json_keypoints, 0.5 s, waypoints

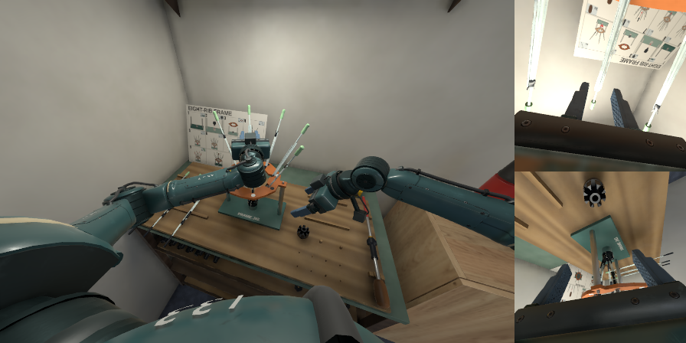R 479 7 935, 16 55 -82, -97 26 -1, 96. L 603 226 1059, 92 39 -4, -39 92 0, 36. Base. Head 19 40. Camera 110 28 1342, 72 25 -64, 33 -95 0
{"right": {"points": [459.7, -58.8, 1032.9, 534.8, -7.6, 935.5, 422.8, 22.4, 933.9]}, "left": {"points": [492.9, 178.8, 1063.7, 592.2, 251.6, 1059.5, 614.1, 200.2, 1059.4]}, "base": [0.0, 0.0, 0.000], "head": [0.332, 0.699]}

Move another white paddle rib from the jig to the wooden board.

{"right": {"points": [459.5, -58.8, 1032.7, 534.7, -7.5, 935.3, 422.6, 22.5, 933.6]}, "left": {"points": [521.1, 190.3, 1066.6, 621.0, 262.4, 1063.0, 642.5, 210.8, 1062.9]}, "base": [-0.1, 0.1, 0.000], "head": [0.331, 0.699]}
